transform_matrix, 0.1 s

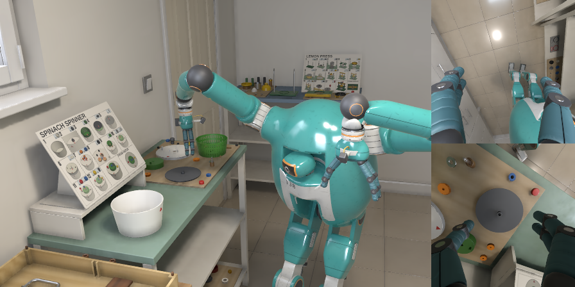R 149 -536 140, 2 0 -100, 67 74 1, 102, tips 0 -60 145, 12 59 146, -12 59 146. L 390 260 234, 0 0 -100, 0 -100 0, 126, tips 0 75 145, 12 -74 147, -12 -74 147. Base. Camera 1492 643 775, -75 -57 -33, -59 80 -5
right matrix: -0.743 0.670 0.018 0.149 0.670 0.743 0.002 -0.536 -0.012 0.013 -1.000 0.140; gripper: 0.102; thumb: 0.000 -0.060 0.145; index: 0.012 0.059 0.146; middle: -0.012 0.059 0.146
left matrix: 1.000 0.000 0.000 0.390 0.000 -1.000 -0.001 0.260 0.000 0.001 -1.000 0.234; gripper: 0.126; thumb: 0.000 0.075 0.145; index: 0.012 -0.074 0.147; middle: -0.012 -0.074 0.147
base: 0.000 0.000 0.000

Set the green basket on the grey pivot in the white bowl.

right matrix: -0.743 0.670 0.007 0.098 0.670 0.743 0.000 -0.552 -0.005 0.005 -1.000 0.136; thumb: 0.000 -0.061 0.145
left matrix: 1.000 0.001 0.000 0.390 0.001 -1.000 0.000 0.260 0.000 0.000 -1.000 0.234
